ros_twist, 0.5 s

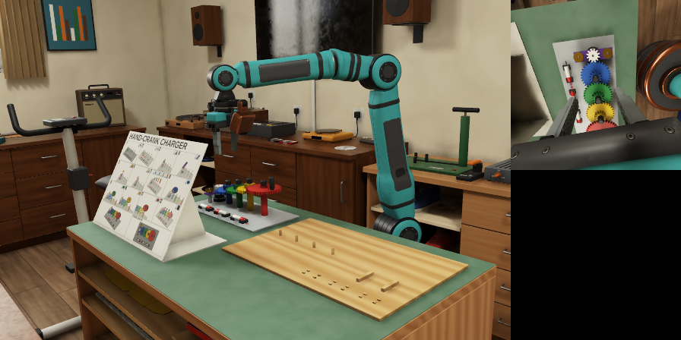R 662 -214 190, 0 0 -100, -99 -16 0, 60. Camera 1467 1043 446, -58 -79 -22, -80 60 -4

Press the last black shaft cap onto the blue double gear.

finished: true
